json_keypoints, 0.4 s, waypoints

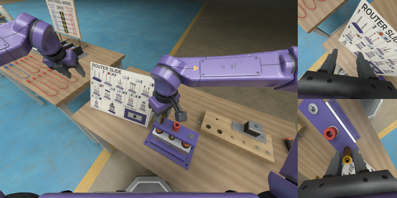R 363 -51 247, 0 0 -100, -55 83 0, 31. L 545 331 315, 34 6 -94, 18 -98 0, 51. Base. Head 0 50. Camera 127 0 637, 64 0 -77, 0 -100 0
{"right": {"points": [363.5, -50.7, 367.1, 377.5, -72.3, 247.1, 349.3, -29.9, 247.0]}, "left": {"points": [505.0, 323.1, 427.6, 551.6, 295.8, 314.8, 539.2, 365.4, 315.0]}, "base": [0.0, 0.0, 0.000], "head": [-0.001, 0.872]}

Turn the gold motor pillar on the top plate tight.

{"right": {"points": [362.4, -50.5, 367.7, 376.2, -66.7, 247.8, 348.6, -35.2, 247.7]}, "left": {"points": [503.9, 322.9, 427.4, 550.5, 295.5, 314.5, 538.6, 365.1, 314.8]}}
